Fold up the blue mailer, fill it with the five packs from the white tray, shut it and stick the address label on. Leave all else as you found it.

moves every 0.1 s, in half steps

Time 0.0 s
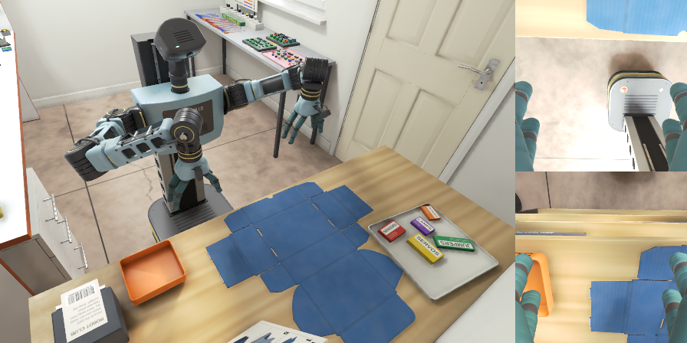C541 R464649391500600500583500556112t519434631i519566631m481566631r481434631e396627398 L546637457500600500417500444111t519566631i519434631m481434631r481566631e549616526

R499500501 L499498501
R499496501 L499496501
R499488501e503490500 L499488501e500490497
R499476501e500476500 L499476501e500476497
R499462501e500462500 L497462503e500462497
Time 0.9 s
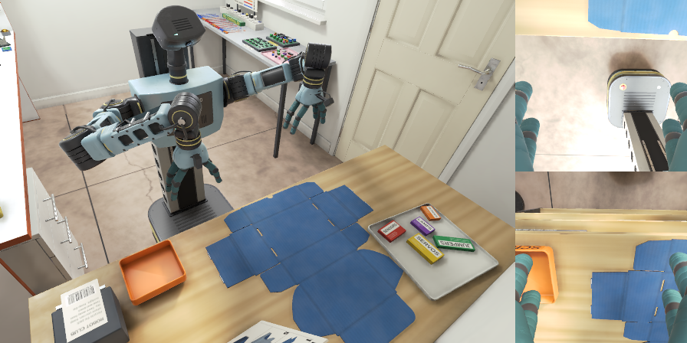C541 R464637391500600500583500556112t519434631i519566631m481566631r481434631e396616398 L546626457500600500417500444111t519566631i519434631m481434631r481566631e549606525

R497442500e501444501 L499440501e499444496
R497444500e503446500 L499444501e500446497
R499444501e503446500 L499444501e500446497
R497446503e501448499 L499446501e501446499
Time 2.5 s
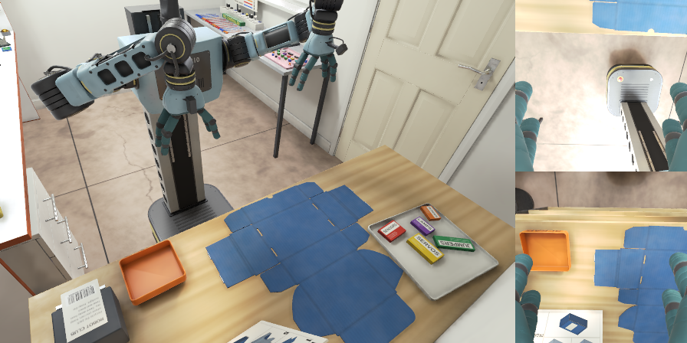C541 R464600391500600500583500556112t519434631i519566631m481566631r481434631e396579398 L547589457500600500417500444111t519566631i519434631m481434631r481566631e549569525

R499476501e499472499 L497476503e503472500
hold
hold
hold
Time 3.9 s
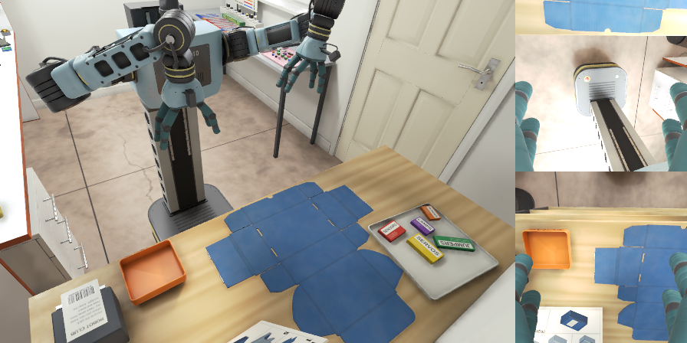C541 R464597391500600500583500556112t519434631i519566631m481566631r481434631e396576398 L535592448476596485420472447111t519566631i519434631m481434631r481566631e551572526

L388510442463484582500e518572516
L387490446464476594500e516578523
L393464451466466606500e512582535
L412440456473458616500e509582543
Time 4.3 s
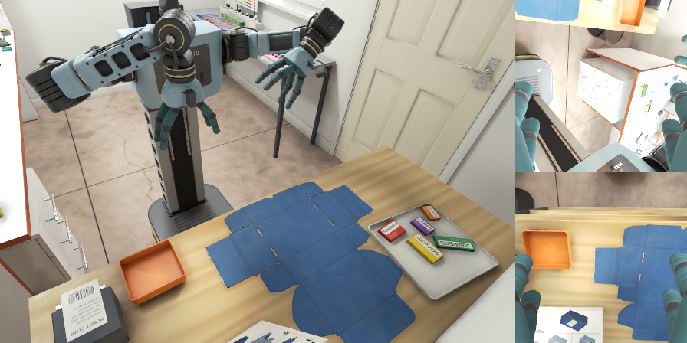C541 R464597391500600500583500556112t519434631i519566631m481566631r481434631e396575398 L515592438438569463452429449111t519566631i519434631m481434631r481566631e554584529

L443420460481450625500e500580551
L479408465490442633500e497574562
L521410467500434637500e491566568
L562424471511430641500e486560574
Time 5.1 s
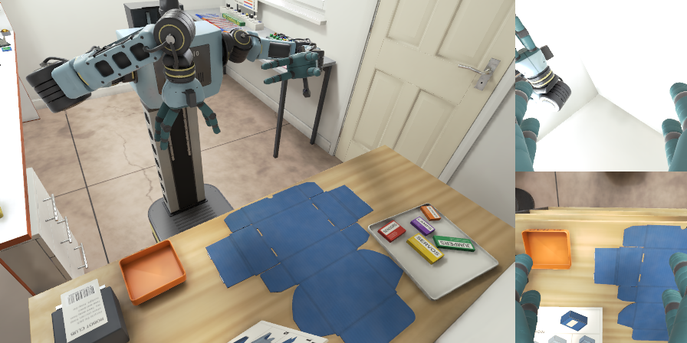C541 R464597391500600500583500556112t519434631i519566631m481566631r481434631e396576398 L528572426466478409592473472111t519566631i519434631m481434631r481566631e551601551

L582648483548424527500e489520521
L552676483566440502500e495534491
L525680480580458517500e499554460
L497660476582470552500e501574429
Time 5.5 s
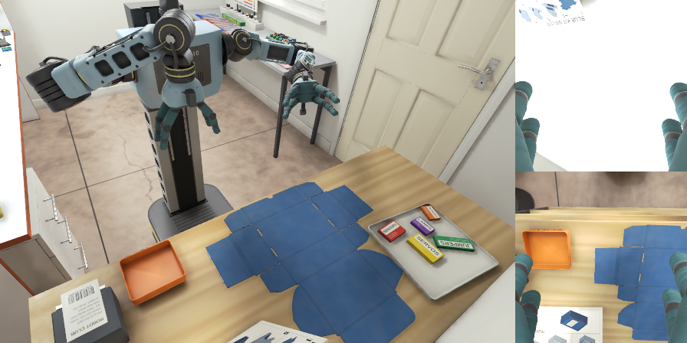C541 R464597391500600500583500556112t519434631i519566631m481566631r481434631e396576398 L541594422502500400599488502111t519566631i519434631m481434631r481566631e549607552

L466632480581478578500e499576406
L448608499578482580500e495564405
L448592529579484561500e498536426
L469580561578480535500e502510452
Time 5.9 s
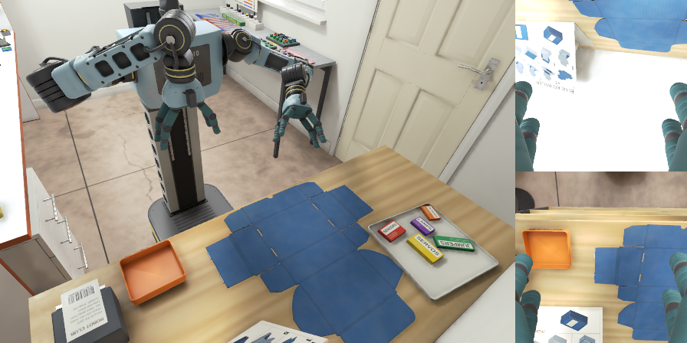C541 R465598391500600500583500556112t519434631i519566631m481566631r481434631e396576398 L536620421504552414594527521111t519566631i519434631m481434631r481566631e549617538

L496566585574476514500
L518552597568474498500
L530538599561474490500
L535526592552474488500
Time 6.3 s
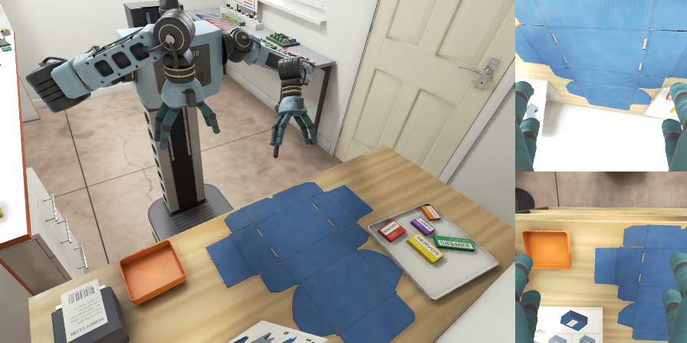C541 R464597391500600500583500556112t519434631i519566631m481566631r481434631e396576398 L537630436512581442589518543111t519566631i519434631m481434631r481566631e550615536

L530516581543478488500
L525508564533482489500
L519504548525486491500
L511500527
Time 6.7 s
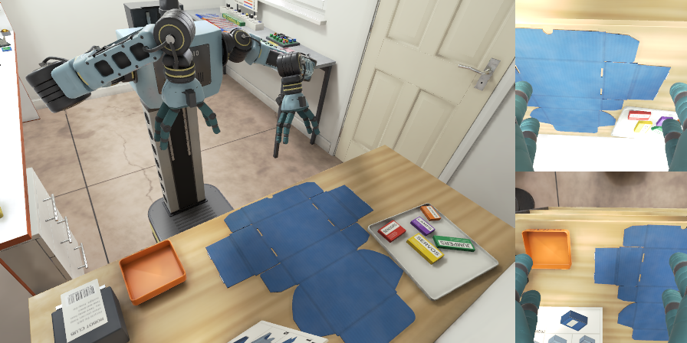C541 R464597391500600500583500556112t519434631i519566631m481566631r481434631e396576398 L541633448522590462584503554111t519566631i519434631m481434631r481566631e551612537

L505500514
L503498506503498497500
L500498503
hold
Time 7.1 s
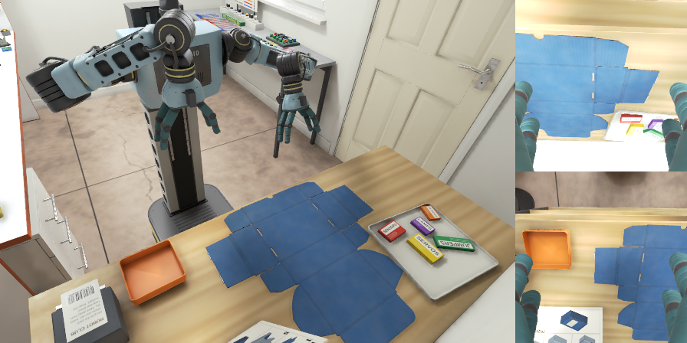C541 R464597391500600500583500556112t519434631i519566631m481566631r481434631e396576398 L542633450523591465583500556111t519566631i519434631m481434631r481566631e551611537

hold
hold
hold
L497498503
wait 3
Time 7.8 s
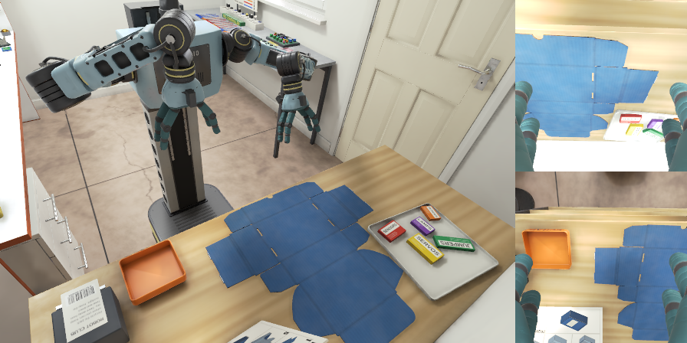C541 R464597391500600500583500556112t519434631i519566631m481566631r481434631e396576398 L542633450524591465583500556111t519566631i519434631m481434631r481566631e551611537

B501502500
B506511498
L499498501 B514524496
L507502502 B521536495
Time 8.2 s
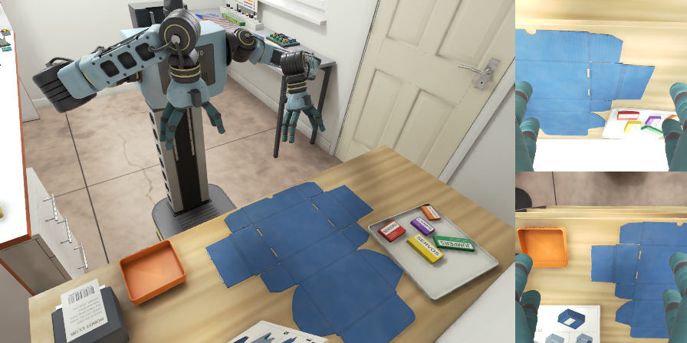C541 R470597391501600500584499555112t519434631i519566631m481566631r481434631e401576399 L548632450524590465583499555111t519566631i519434631m481434631r481566631e557611536

B526544494
B527546493
B524542494
B519533495
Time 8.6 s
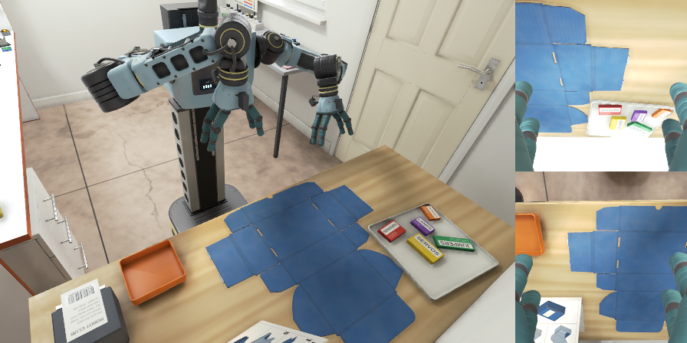C541 R493598392499600500585500553112t519434631i519566631m481566631r481434631e421576401 L572634449522591464584500554111t519566631i519434631m481434631r481566631e580611535

B512521497
hold
hold
hold
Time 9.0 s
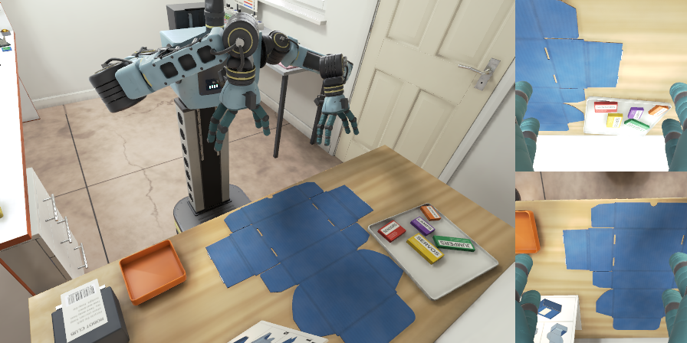C541 R494597392500600500585500553112t519434631i519566631m481566631r481434631e426576401 L573633449523591464585500553111t519566631i519434631m481434631r481566631e586611535

hold
hold
hold
hold
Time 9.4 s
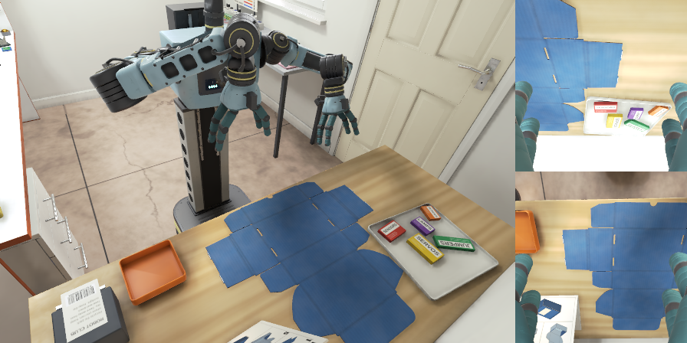C541 R495598392500600500585500553112t519434631i519566631m481566631r481434631e426576401 L574633449523591464584500554111t519566631i519434631m481434631r481566631e586611535

hold
hold
hold
hold
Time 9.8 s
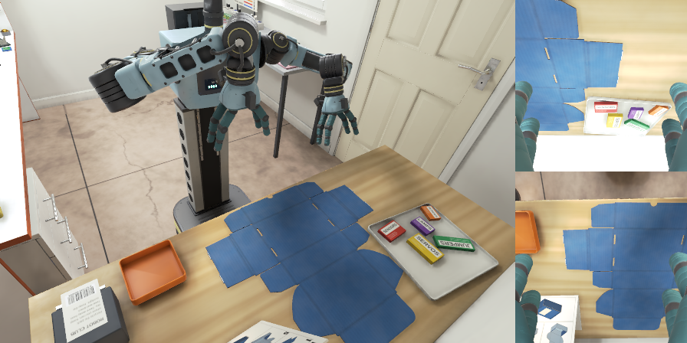C541 R495597392500600500585500553112t519434631i519566631m481566631r481434631e426576401 L574633449523591464584500554111t519566631i519434631m481434631r481566631e586611535

E497504
E481521
E461544
E449559
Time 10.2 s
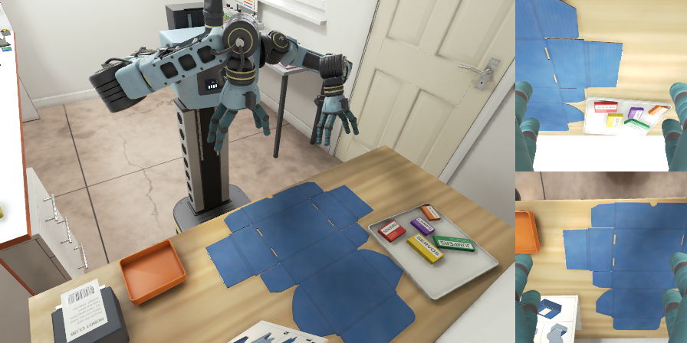C541 R495597392500600500585500553112t519434631i519566631m481566631r481434631e426576401 L574633449523591464584500554111t519566631i519434631m481434631r481566631e586611535

E455552
hold
hold
hold
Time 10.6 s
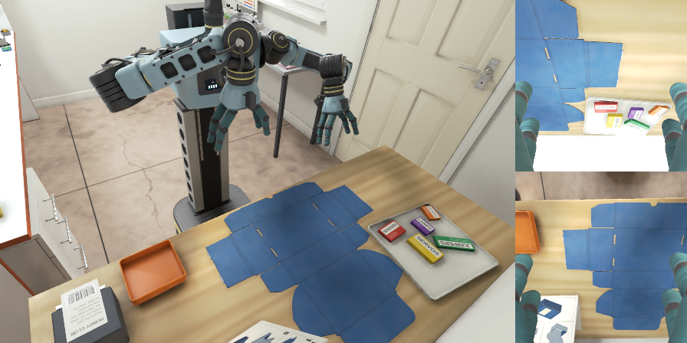C541 R495597392500600500585500553112t519434631i519566631m481566631r481434631e426576401 L574633449523591464584500554111t519566631i519434631m481434631r481566631e586611535

hold
hold
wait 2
R505536474492500495500t500505500i500495500m500495500r500505500e484500499
R513572447483500489500e472498499
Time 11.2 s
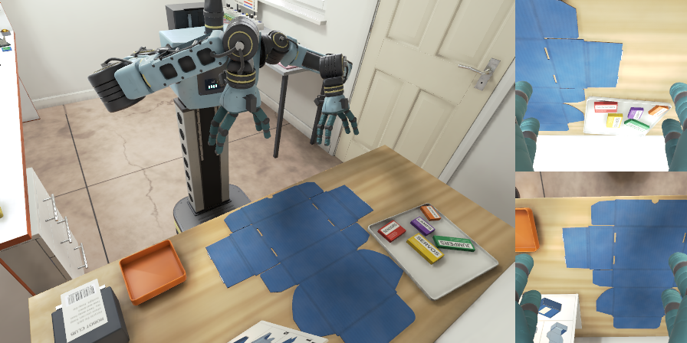C541 R495599391501600499585500553112t519435631i519565631m481565631r481435631e426576401 L574633449523591464584500554111t519566631i519434631m481434631r481566631e586611535

R516600424477500485500e467512495
R516608417475500484500t500504500i500496500m500496500r500504500 L502502494t500495500i500505500m500505500r500495500
R517610416475500484500t500505500i500496500m500496500r500504500 L518522462497500498500
R519612417473500482500i500496500m500496500r500504500 L539546423493500496500t500495500i500505500m500505500r500495500
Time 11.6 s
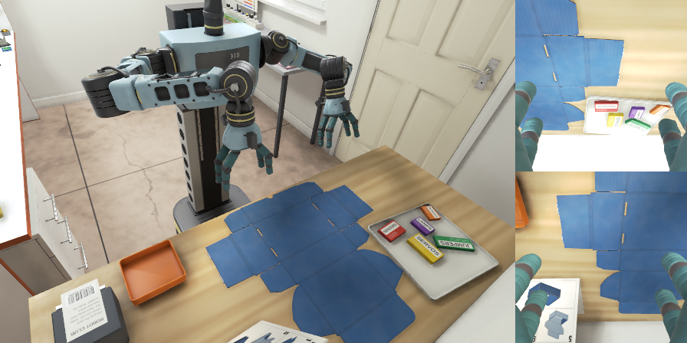C541 R499618376510598485585500553100t519443631i519558631m481558631r481442631e421579400 L576635445523590464584500554107t519562631i519438631m481438631r481562631e586612534

R520612415473500482500t500504500i500496500m500496500r500504500 L555564395490502493500t500496500i500505500m500505500r500496500
R520612415470500483500t500504500i500496500m500496500r500504500 L560570384488502492500t500495500i500505500m500505500r500496500
R520612415470502483500t500504500i500496500m500496500r500504500 L560572379487502491500r500496500
R519612417472502481500t500504500i500496500m500496500r500504500e501548496 L560572379487500491500t500496500i500504500m500504500r500496500
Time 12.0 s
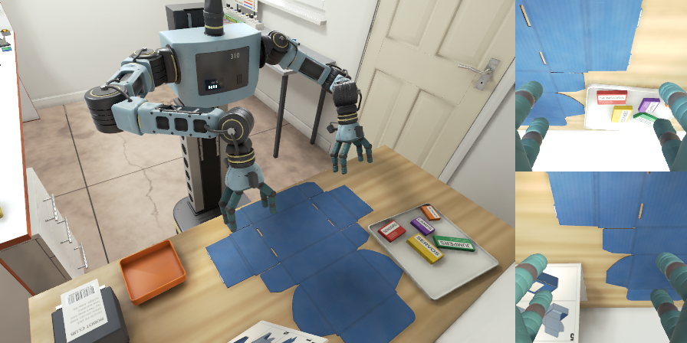C541 R503637361518594470585501552091t519447631i519554632m481554631r481446631e420588399 L586647425525587459585501553097t519556631i519443631m481443631r481557631e583618523

R519612417473500482500t500504500i500496500m500496500r500504500 L562572380485500490500t500496500i500504500m500504500r500496500
R519612417473500482500t500504500i500496500m500496500r500504500 L562572380485502490500t500496500i500504500m500504500r500496500
R520612418472500481500t500504500i500496500m500496500r500504500 L562572380485502490500t500496500i500504500m500504500r500496500
R520608422472500484500t500504500i500496500m500496500r500504500 L557568387487502491500t500496500i500504500m500504500r500496500
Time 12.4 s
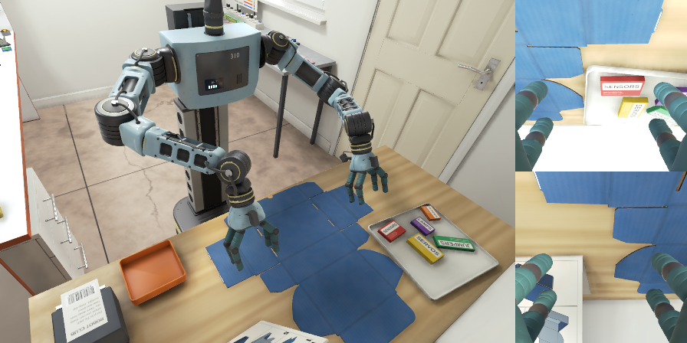C541 R507656346526586457585500552082t519452631i519550631m481550631r481450631e422597399 L597659404528583453585501552088t519552631i519447631m481447631r481553631e578622509

R512576446479500489500t500504500i500496500m500496500r500504500 L540548421491500492500t500496500i500504500m500504500r500496500
R506540473t500504500i500496500m500496500r500504500 Lt500496500i500504500m500504500r500496500
R500512493t500504500i500496500m500496500r500504500 Lt500496500i500504500m500504500r500496500
Rt500504500i500496500m500496500r500504500 Lt500496500i500504500m500504500r500496500
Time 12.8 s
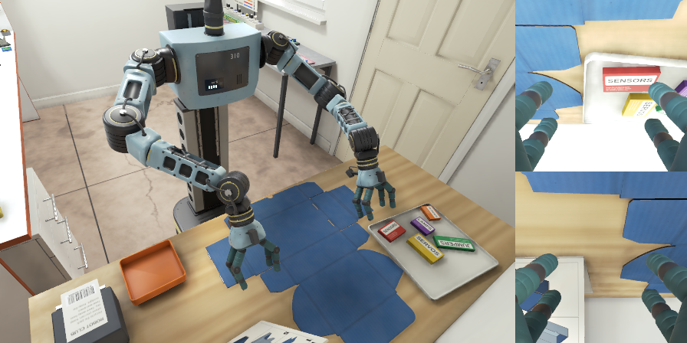C541 R509663341529582451585501552073t519456631i519546631m481546631r481454631e424602400 L601663397530581450585500552079t519547631i519452631m481452631r481549631e574623500

Rt500504500i500496500m500496500r500504500 Lt500496500i500504500m500504500r500496500
Rt500505500i500496500m500496500r500504500 L500500500498500499500t500495500i500504500m500504500r500496500
Rt500505500i500496500m500496500r500504500 Lt500495500i500504500m500504500r500496500
Rt500505500i500496500m500496500r500504500 Lt500495500i500504500m500504500r500496500
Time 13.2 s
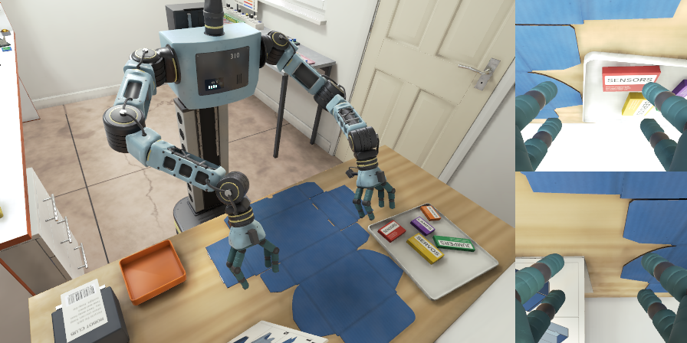C541 R509664341529582451586501552063t519462631i519541631m481541631r481459631e424602400 L601664396531581450585500552069t519542631i519456631m481456631r481545631e574623500

Rt500505500i500496500m500496500r500504500 Lt500495500i500505500m500505500r500496500
Rt500505500i500496500m500496500r500504500 Lt500495500r500496500
R498496503t500505500i500496500m500496500r500504500 Lt500495500i500505500m500505500r500496500
R498496503t500505500i500495500m500495500r500505500 Lt500495500i500505500m500505500r500496500
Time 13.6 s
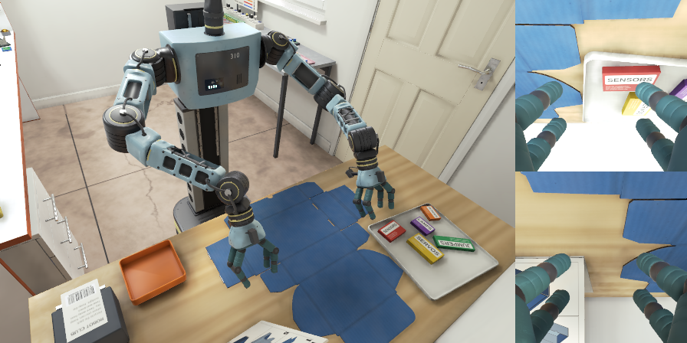C541 R509663341529582450585501552054t519468631i519537631m481537631r481463631e424602400 L601664397531581450585500552059t519536631i519460631m481460631r481540631e574623501

Rt500505500i500495500m500495500r500505500 Lt500495500i500505500m500505500r500495500
Rt500505500i500495500m500495500r500505500 Lt500495500i500505500m500505500r500495500
Rt500505500i500495500m500495500r500505500 Lt500495500i500505500m500505500r500495500
Rt500505500i500495500m500495500r500505500 Lt500495500i500505500m500505500r500495500
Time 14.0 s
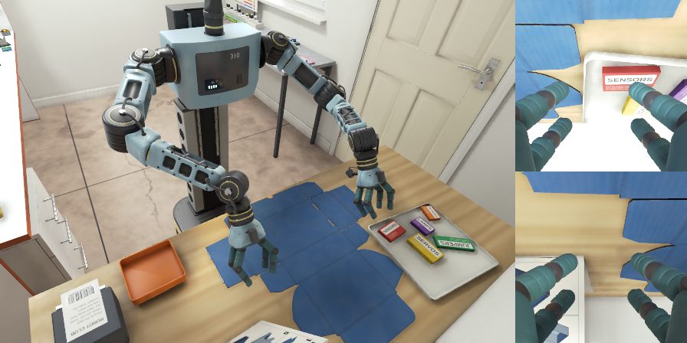C541 R509663341529582450586501552042t519473631i519532631m481532631r481468631e424602400 L601664397531581450585500552048t519530631i519466631m481466631r481535631e574623501

Rt500506500i500495500m500495500r500505500 Lt500495500i500505500m500505500r500495500
Rt500506500i500494500m500494500r500506500 Lt500495500i500505500m500505500r500495500
Rt500506500i500494500m500494500r500506500 Lt500494500i500505500m500505500r500495500
Rt500506500i500494500m500494500r500506500 Lt500494500i500505500m500505500r500495500
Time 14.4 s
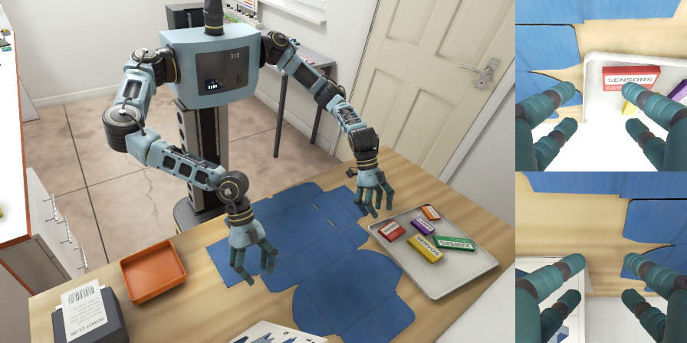C541 R509663341529582450586501552029t519480631i519526632m481526632r481474632e424602400 L601664397531581450585500552036t519524631i519471631m481471631r481530631e574623500

Rt500506500i500494500m500494500r500506500 Lt500494500i500506500m500506500r500495500
Rt500506500i500494500m500494500r500506500 Lt500494500i500506500m500506500r500494500
Rt500506500i500494500m500494500r500506500 Lt500494500i500506500m500506500r500494500
Rt500505500i500494500m500494500r500506500 Lt500494500i500506500m500506500r500494500
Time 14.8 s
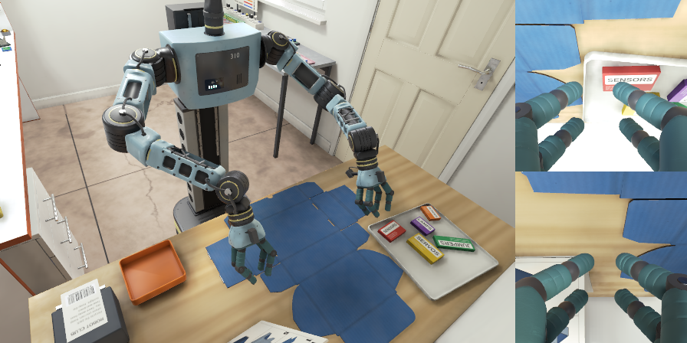C541 R509663341529582450586501552016t519488631i519519632m481519632r481481632e424602400 L601664397531581450585500552023t519517631i519477631m481477631r481524631e574623500

Ri500494500m500494500r500506500 Lt500494500i500506500m500506500r500494500
Ri500494500m500494500r500506500 Lt500494500i500506500m500506500r500494500
Ri500494500m500494500r500506500 Li500506500m500506500r500494500
Rt500502499i500497499m500497499r500503499 Li500506500m500506500r500494500
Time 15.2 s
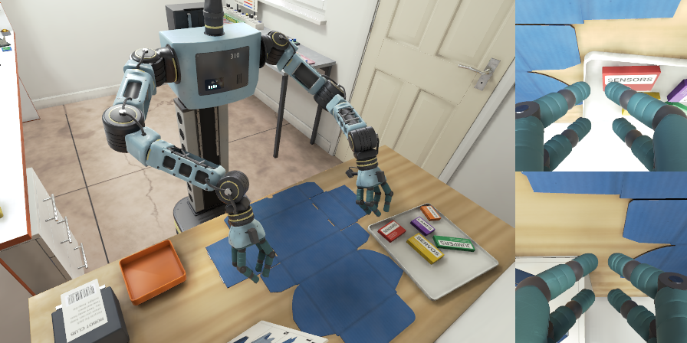C541 R509663341529582450586501552007t519490631i519513632m481513632r481487632e424602400 L601664397531581450585500552010t519510631i519484631m481484631r481518631e574623500

Rt500505498i500492497m500492497r500508497 Li500506500m500506500r500494500
R499506502t500500499i500498500m500498500r500502500 L499506502i500505500m500505500r500494500
R501530503t500499500 L499530502t500499499i500503499m500503499r500497499
R502552504t500497501i500501501m500501501r500499501 L498552503t500501500i500502500m500502500r500497500
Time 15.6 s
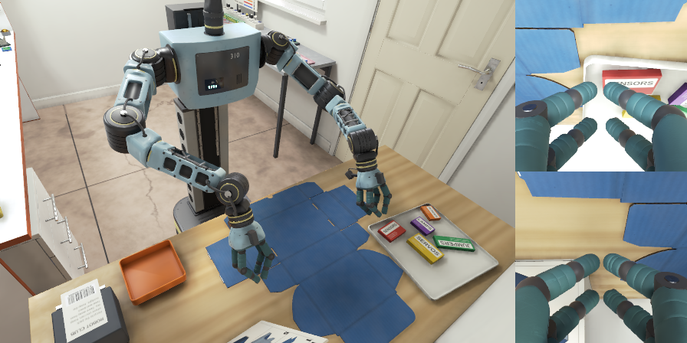C541 R509665341529582450586501552002t519491630i519510631m481510631r481490631e424603400 L601665397531581450585500552004t519510631i519489631m481489631r481512631e573623500

R504562505 L496564502502500501500
R503560507500498500500 L495560504t500501500
R502550508e514518507 L492550504r500499500
R498538513502500501500 L490536508502500501500
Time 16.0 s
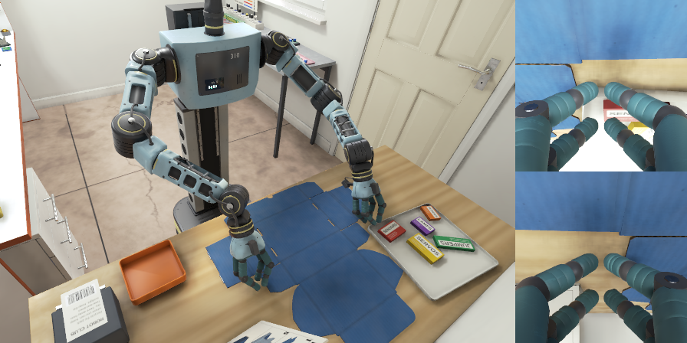C541 R509675341530582451585501552004t519490631i519510631m481510631r481490631e427607401 L600675397530581450585500552004t519510631i519490631m481490631r481511631e571626500

R495520523506500502500 L483520515505500503500
R488508533511500505500 L475510527510500507500
R478504545515500510500 L465506542515498510500
R469504554518498512500 L460506553518498512500
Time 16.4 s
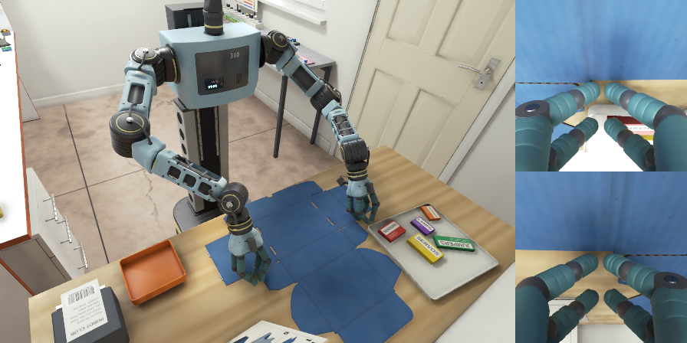C541 R507678347527586456585500552003t518490631i519509631m481510631r481490631e426607401 L596678401527585455585500553002t518510631i519492631m481490631r481511631e571627502

R463504560517498511500 L459506559519498510500
R460504560513498509500 L456506564518500509500i500497501
R458502561510498507500 L454504566512500508500t500500501
R458502561i500502501 L456504567508500505500
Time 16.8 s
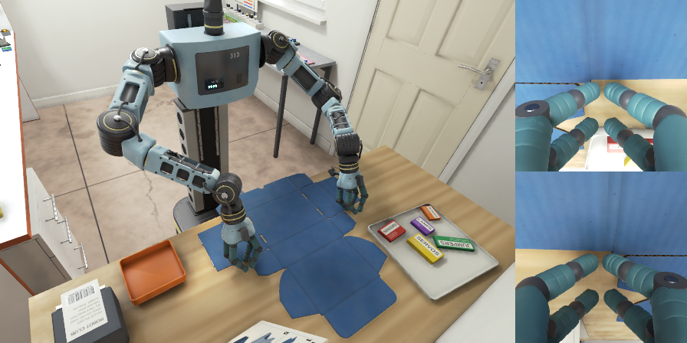C541 R501678357523590462585500553003t518490631i519509630m481510631r481490631e419606400 L589678412524590462585500553002t518510631i519491631m481490631r481511631e574629508

R459502559e457490500 L457504565i500496501
R463502557503500502500 L459504562503498502500
R466502552i500502501 L463504557t501501500
R469502547 L467504550
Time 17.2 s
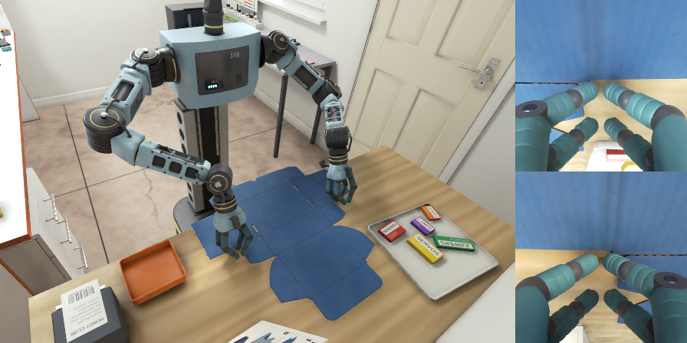C541 R495678366523590464585500553003t518490631i519509631m481510631r481490631e412604401 L582678421523590464584500554003t518509631i519490631m481490631r481511631e576630517

R471502543502498501500t500499501 L470504545
R476502537i500503501 L474504540
R484502525 L481504528t501502501
hold
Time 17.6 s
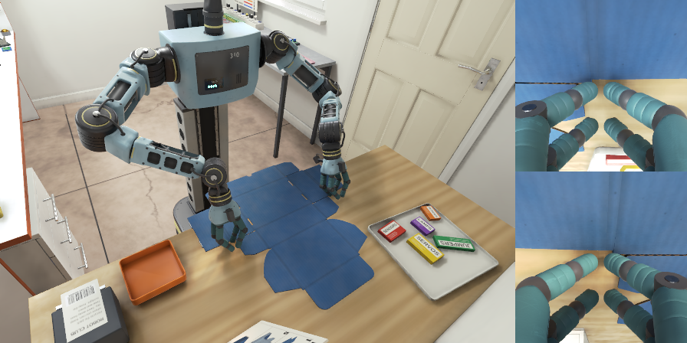C541 R491678372523591464584500554005t518490632i519510631m481510631r481490631e407604402 L578678427523590464584500554004t519510631i519489631m481490631r481511631e577630522

Rt501500500i500502501
hold
hold
R503470507497500498500 Li500499502
R508444517493502496500i500501501
